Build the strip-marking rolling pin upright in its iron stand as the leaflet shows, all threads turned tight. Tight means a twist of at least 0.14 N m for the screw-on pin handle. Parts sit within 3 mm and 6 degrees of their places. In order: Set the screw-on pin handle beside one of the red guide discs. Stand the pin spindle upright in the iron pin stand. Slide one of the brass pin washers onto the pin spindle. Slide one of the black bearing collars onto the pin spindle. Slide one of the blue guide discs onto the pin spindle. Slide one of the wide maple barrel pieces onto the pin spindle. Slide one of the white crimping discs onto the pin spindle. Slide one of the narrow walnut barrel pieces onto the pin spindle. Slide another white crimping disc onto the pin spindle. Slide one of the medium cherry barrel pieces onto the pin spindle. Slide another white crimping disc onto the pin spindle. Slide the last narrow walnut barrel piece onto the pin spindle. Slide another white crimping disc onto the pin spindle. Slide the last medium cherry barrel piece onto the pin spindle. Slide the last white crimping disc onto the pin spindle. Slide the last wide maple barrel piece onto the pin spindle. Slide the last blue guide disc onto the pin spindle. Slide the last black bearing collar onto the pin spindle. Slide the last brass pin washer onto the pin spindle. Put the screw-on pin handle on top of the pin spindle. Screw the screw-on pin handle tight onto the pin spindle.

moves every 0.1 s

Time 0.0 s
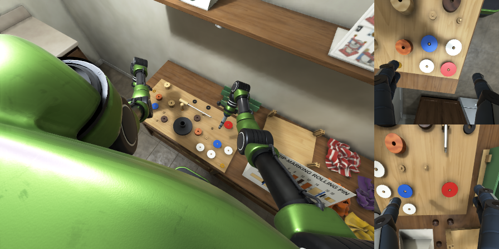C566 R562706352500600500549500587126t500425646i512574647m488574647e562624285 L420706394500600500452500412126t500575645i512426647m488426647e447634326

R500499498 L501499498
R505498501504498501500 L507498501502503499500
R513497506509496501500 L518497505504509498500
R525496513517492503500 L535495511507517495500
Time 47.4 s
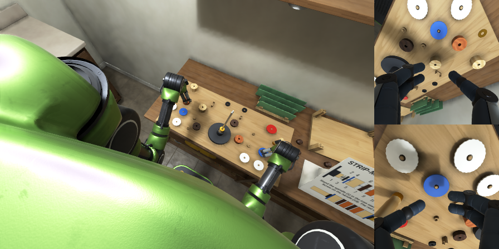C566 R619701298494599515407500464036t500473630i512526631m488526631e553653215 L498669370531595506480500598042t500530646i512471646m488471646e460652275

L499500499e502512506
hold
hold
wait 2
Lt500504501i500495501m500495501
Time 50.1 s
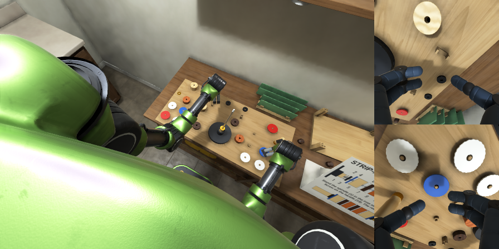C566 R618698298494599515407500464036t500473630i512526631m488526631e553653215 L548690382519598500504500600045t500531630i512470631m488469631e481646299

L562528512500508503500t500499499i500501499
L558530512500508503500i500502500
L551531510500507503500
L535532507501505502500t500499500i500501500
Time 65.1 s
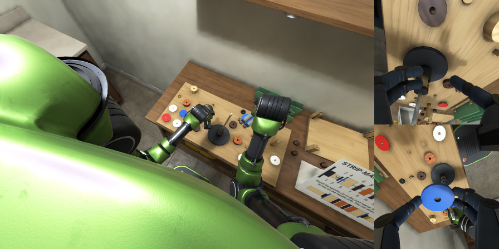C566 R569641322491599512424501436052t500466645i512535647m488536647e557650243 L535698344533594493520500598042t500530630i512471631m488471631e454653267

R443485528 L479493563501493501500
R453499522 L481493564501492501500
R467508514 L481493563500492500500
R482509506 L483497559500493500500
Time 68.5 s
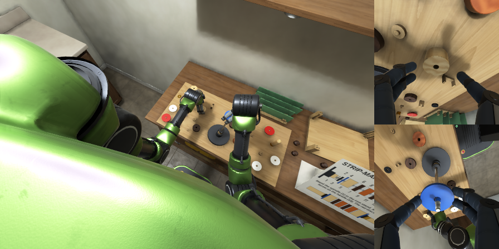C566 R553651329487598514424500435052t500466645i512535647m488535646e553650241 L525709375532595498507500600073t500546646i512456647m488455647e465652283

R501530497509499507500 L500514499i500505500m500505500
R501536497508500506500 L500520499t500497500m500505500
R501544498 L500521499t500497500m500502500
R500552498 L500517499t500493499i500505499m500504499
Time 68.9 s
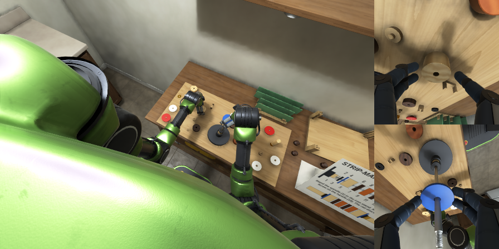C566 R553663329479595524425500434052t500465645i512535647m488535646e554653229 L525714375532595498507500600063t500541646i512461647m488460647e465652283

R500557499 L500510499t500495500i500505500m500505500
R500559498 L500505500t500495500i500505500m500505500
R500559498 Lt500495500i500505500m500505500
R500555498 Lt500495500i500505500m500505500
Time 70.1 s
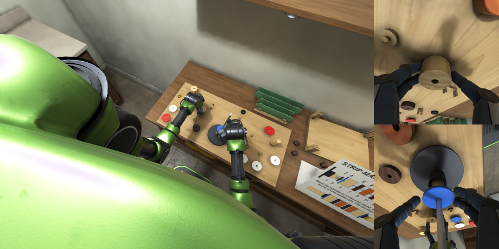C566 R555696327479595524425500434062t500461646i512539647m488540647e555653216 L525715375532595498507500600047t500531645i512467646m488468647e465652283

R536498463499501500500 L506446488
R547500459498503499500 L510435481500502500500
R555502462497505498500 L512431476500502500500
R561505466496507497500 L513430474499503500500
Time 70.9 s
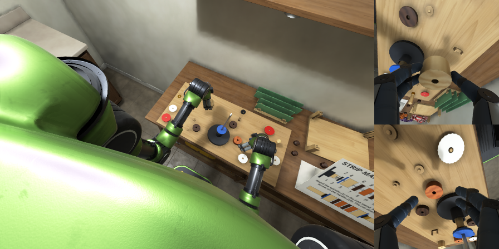C566 R590699307485597520417499444066t500458646i512541647m488541647e550653207 L533674363532595497511500599047t500531645i512467647m488468647e466652282

R564508472494509496500 L514430473
R564508472495509496500 L515430472500503500500
R564508472495509496500 L515431471
R564508472495509496500 L518435467499503500500
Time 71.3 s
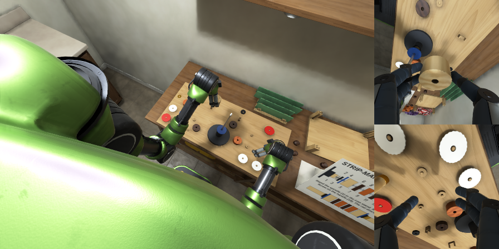C566 R608701300490598516413499451066t500458646i512541647m488541647e550653212 L537655355532595496513499599047t500531645i512467647m488468647e472651287

R564508472494508496500 L522442460
R562510474494508496500 L526455452
R557514475495508497500 L530471445
R544519480496506497500 L528488448
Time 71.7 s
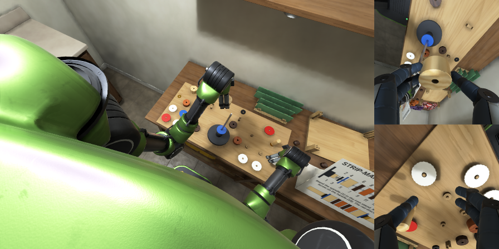C566 R631705290495599510408499461066t500458646i512541647m488541647e555653218 L546636340532595495515500599047t500531645i512467647m488468647e481648290

R527524487 L521502459
R512522494 L512508474
R502515498 L505507487
hold
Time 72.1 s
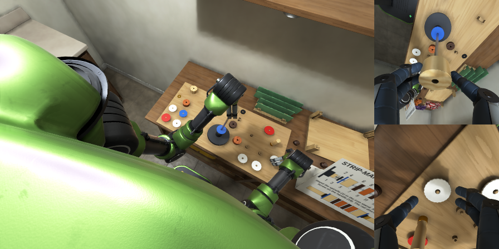C566 R638712288497600508407500463066t500458646i512541647m488541647e558653221 L551637330531595495515500599047t500531645i512467647m488468647e482649286

L499501499
hold
hold
R499505499500501500500 L499502500500501499500
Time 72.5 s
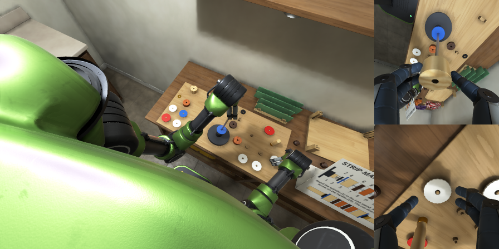C566 R638713287497600508407500463066t500458646i512541647m488541647e558653221 L552638329532595495515500599047t500531645i512467647m488468647e482649285

R498511499 L499504500
R498516499 L499507500
R498516500t500504500i500496500m500496500 L499508500
R499512500t500505500i500495500m500495500 L499511499
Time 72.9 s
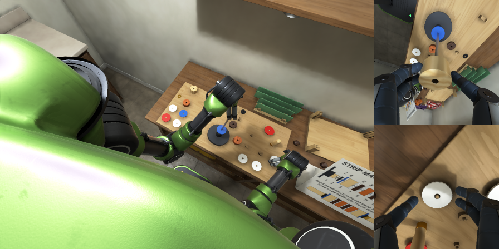C566 R638717287497600508407500464065t500458646i512541647m488541647e558653221 L552640330532595494516500599047t500531645i512467647m488468647e480650285

R499507500t500505500m500495500 L499514499
Rt500505500i500495500m500495500 L499518499
Rt500505500i500495500m500495500 L499523499
Rt500505500i500495500m500495500 L499534499
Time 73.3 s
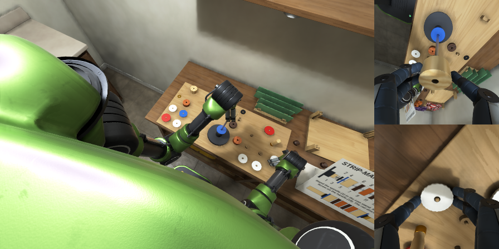C566 R638719287497600508407500464054t500464646i512536647m488535647e558653221 L552645330532595494516500599047t500531645i512467647m488468647e477651282

Rt500500499i500495500m500500499 L499545500
Rt500502500i500499500m500499500 L499554500
R500497500t500505499i500497499m500496499 L499557500
R499486500t500509499i500495499m500493500 L499558499501499499500
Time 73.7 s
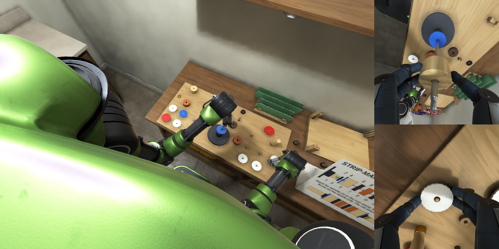C566 R638719287497600508407500464053t500465646i512534647m488535646e558653221 L552661330532595494516500599047t500531645i512467647m488468647e468653277

R496472501t500510498i500493499m500492499 L499558499
R485458506500498500500 L498558499
R473449513500495500500i500493499m500492499 L498557499
R462446519500493500500 L498551499
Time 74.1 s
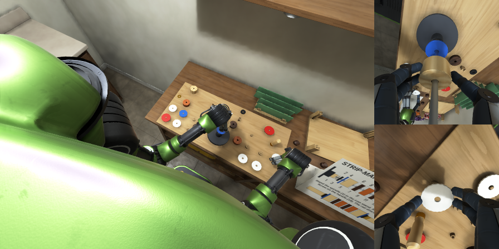C566 R635708289497600508407500463051t500466645i512534647m488535647e556653220 L552680330533594495516500599047t500531645i512467647m488468647e460653273

R456446522500492501500 L498542499500500500500t500494499i500506499m500505499
R453447523500491501500 L499527500t500498500i500502500m500502500
R451448524500491501500 L499514500t500501500i500499500m500499500
R451448524500490501500 Lt500502500i500498500m500498500
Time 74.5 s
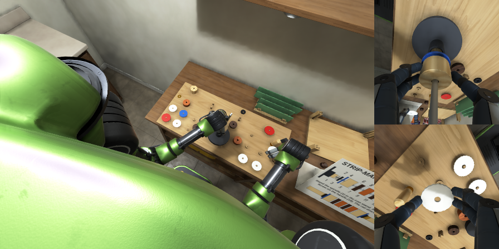C566 R620691296496600508411500454051t500466645i512534647m488535647e555653218 L552692330532594495516500599048t500532645i512467647m488467647e458653271

R451447524500491501500 L497501499t500503500i500497500m500496500
R452447524500491501500 L486499501t500504500i500496500m500496500
R451447524500491501500 L473498504t500504500i500496500
R451447525500491501500 L455499509500499501500t500508500i500494500m500494500
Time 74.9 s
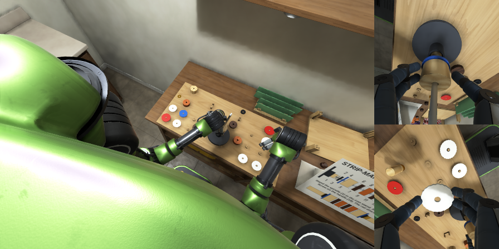C566 R605674304495600507416500445051t500466645i512534647m488535647e556653221 L549692330532594495516500599056t500536645i512463647m488463647e456653270

R451447524500491500500 L441502513500499502500
R451447524500491500500 L433506516501497504500
R451448524500490501500 L431511518501496506500
R451449525500491501500 L432514519501495507500
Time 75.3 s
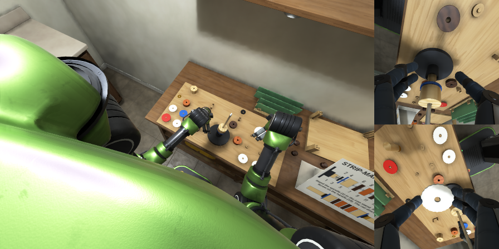C566 R591659311495600507422500438051t500466645i512534647m488535647e559652231 L532693334530595496514500599066t500542645i512459647m488459647e448652262

R450451525500491501500 L433516521501494508500
R447456527500492501500 L433517521501494509500
R443463528500493501500 L433517521501494509500
R439475530 L432518520501494509500
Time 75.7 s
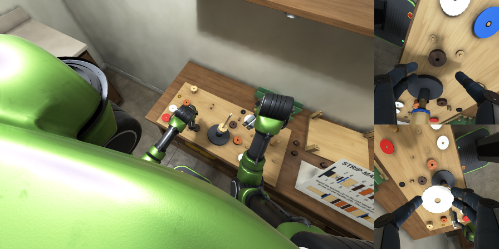C566 R572642321494600506429500430051t500466645i512533647m488535647e557649246 L507699342521598498507501600067t500543645i512459647m488459647e446651254

R440486529 L433518520501494509500
R451499523 L437520519501494509500
R466508515 L445523517501495508500
R482510508 L463527511
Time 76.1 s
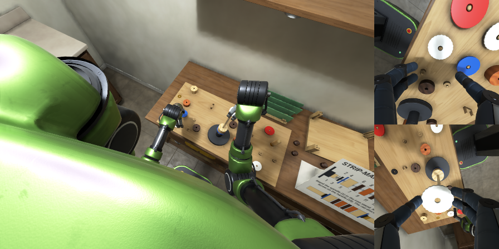C566 R556640329494600505430500428051t500466645i512533647m488535647e552646253 L486706348512599499501501600067t500543645i512459647m488459647e451651249

L480528506501498503500
L493521501
hold
hold
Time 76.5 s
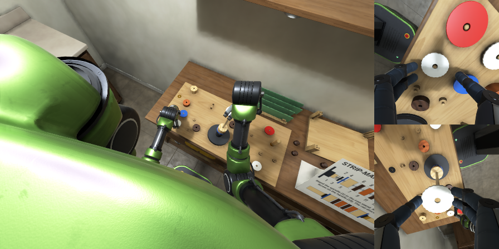C566 R553642330493600506430499429051t500466645i512533647m488535647e551647253 L481713350510600500499500600067t500543645i512459647m488459647e452651249

hold
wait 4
R501499498 L501500499
hold
hold
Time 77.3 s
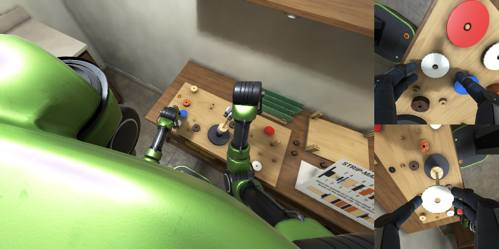C566 R554642330493600506430499429051t500466645i512533647m488535647e551647253 L481713350509600500499500600067t500543645i512459647m488459647e452651249

hold
R500502496
R500504495501500499500
R500506495
R500507496
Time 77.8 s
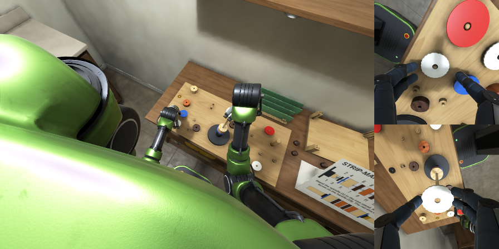C566 R554643329494600506430500429051t500466645i512533647m488535647e551647251 L481714349509600500499500600067t500543645i512459647m488459647e452651249

R500509498
R500512498 L500499499
R500515499501500501500
R500516498502500502500
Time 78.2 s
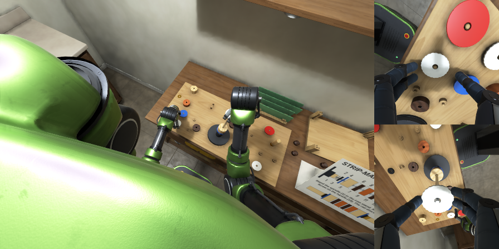C566 R554647329494600507430500429051t500466645i512533647m488535647e552648248 L481713350509600500499500600067t500543645i512459647m488459647e452651249

R501517498504500504500
R501519497506500506500
R502519498508499508500
R502521497509499509500t500508499m500491498
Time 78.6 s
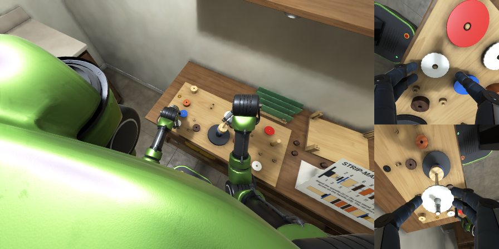C566 R554653328488599512430500428051t500466645i512533647m488535647e553650241 L481713350509600500499500600067t500543645i512459647m488459647e452651249

R502522498509499509500
R501525497509500508500
R501534498507500506500
R501544498505500504500
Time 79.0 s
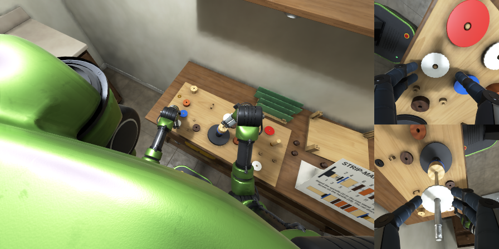C566 R554661328479596521431500428051t500466645i512533646m488535646e555653231 L481713350509600500499500600067t500543645i512459647m488459647e452651249

R500553499
R500557499
R500553499
R500544498t500507499i500496499m500494499
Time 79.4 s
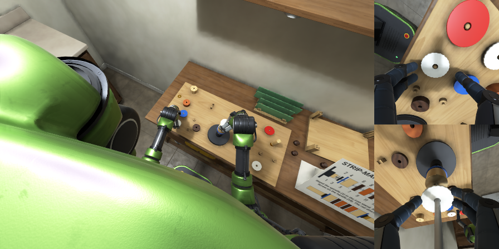C566 R554676329477595522431500428050t500466645i512533646m488535646e555653222 L481713350509600500499500600067t500543645i512459647m488459647e452651250

R500529498t500502500i500499500m500498500
Rt500499500i500501500m500501500
R500505499t500498500i500502500m500502500
R501501498t500497500i500503500m500503500
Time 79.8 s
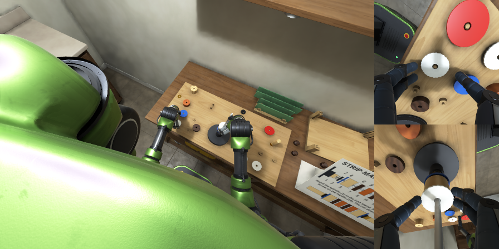C566 R554686329477595523431500428053t500465645i512534646m488536647e555653219 L481713350509600500499500600067t500543645i512459647m488459647e452651250

R508499491t500496500i500504500m500504500
R517499482t500494500i500507500m500506500
R530499471t500495500m500504500
R540501467500499500500t500499500i500501500m500499500
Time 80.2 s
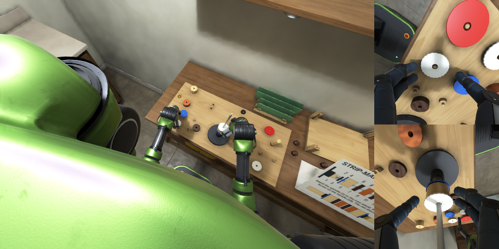C566 R559686324477595523431500428064t500459645i512540646m488541647e555653215 L481713350509600500499500600067t500543645i512459647m488459647e452651249

R544509483500495499500i500499500m500498500
R542519507499492498500
R534526532498489498500
R527530547498488497500
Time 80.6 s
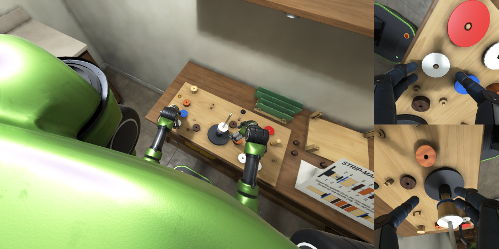C566 R572691324477595520436501423063t500460645i512539646m488540647e555653217 L481713350509600500499500600067t500543645i512459647m488459647e452651250

R521531554498488497500
R518532555498488497500
R515532549499489497500
R512533541499491498500
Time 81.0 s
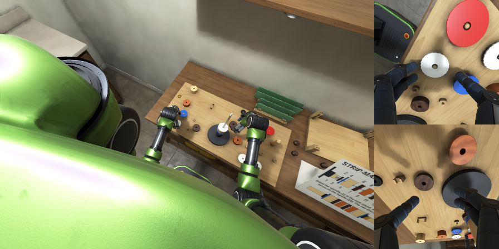C566 R578701341477596514447500415063t500460645i512539646m488540647e559652235 L481713349509600500499500600067t500543645i512459647m488459647e452651249

R508533527
R504530514500497499500
R501521504
hold
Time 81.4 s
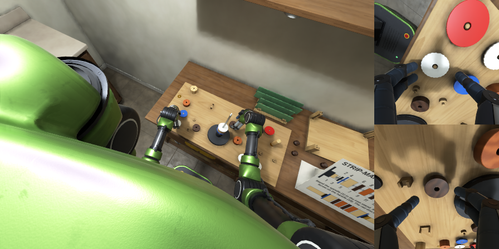C566 R580711348477597512452500412063t500460645i512539646m488540647e562650243 L481713349509600500499500600067t500543645i512459647m488459647e452651249

hold
hold
hold
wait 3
R499499500
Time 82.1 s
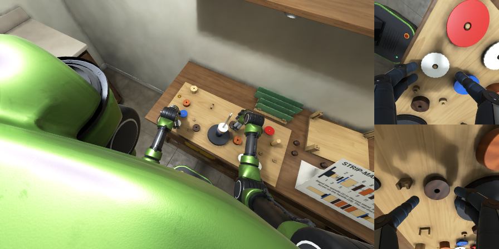C566 R580712348478597513452500412063t500460645i512539646m488540647e562650243 L481713349509600500499500600067t500543645i512459647m488459647e452651249

hold
hold
hold
R500506499
R500512498
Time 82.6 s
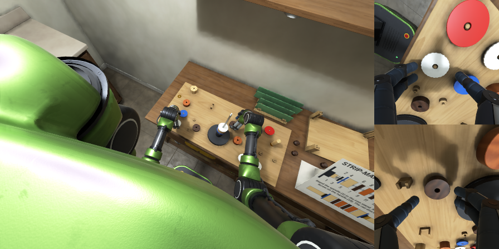C566 R580713348478597513452500412063t500460645i512539646m488540647e562650243 L481713350509600500499500600067t500543645i512459647m488459647e452651249

R500516498
R500515498t500504500i500496500m500496500
R500512499t500505500i500495500m500495500
R500507499500501500500t500505500i500495500m500495500
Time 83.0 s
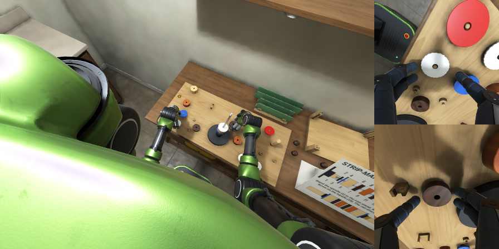C566 R580717348478597512452500412059t500461645i512538646m488538647e562650243 L481713350509600500499500600067t500543645i512459647m488459647e452651249

Rt500505500i500495500m500495500
Rt500505500i500495500m500495500
Rt500505500i500495500m500495500
Rt500501500i500495500m500499500
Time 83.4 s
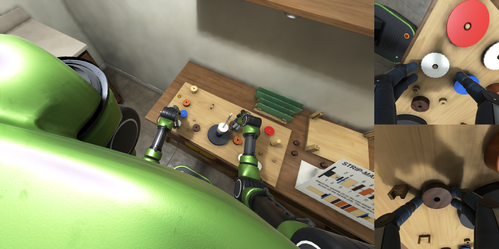C566 R580719348478597513451500413048t500467646i512532647m488533647e562650244 L481713350509600500499500600067t500543645i512459647m488459647e452651249

Rt500503500i500498500m500498500
R500497499t500506498i500497499m500496499
R500487499t500510498i500494499m500493499
R499473499
R496455497500502500500i500493499m500492499
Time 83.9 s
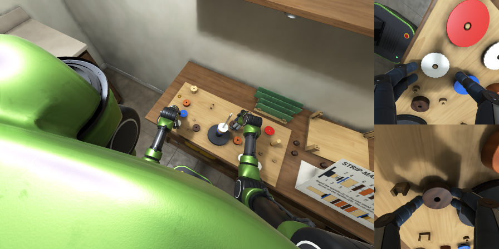C566 R580717348478597513451500413047t500468645i512532647m488532647e562650243 L481713349509600500499500600067t500543645i512459647m488459647e452651249

R493441494500504500500
R489433491500507500500
R487430490500508500500
R486429489500509500500
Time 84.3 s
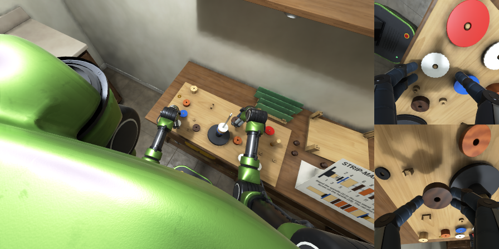C566 R577696346479597514446501416046t500468645i512531647m488532647e560651240 L481713350509600500499500600067t500543645i512459647m488459647e452651249

R486428490500510501500
R486429490500510501500
R486429490500510501500
R486429489499509500500
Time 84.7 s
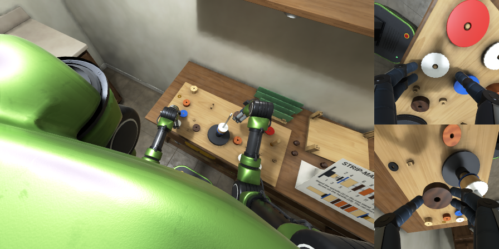C566 R573673343480596517437501422046t500468645i512531647m488532647e559650241 L481713350509600500499500600067t500543645i512459647m488459647e452651249

R486428489499509500500
R485429489499509500500
R483430488500509500500
R478434484500508500500
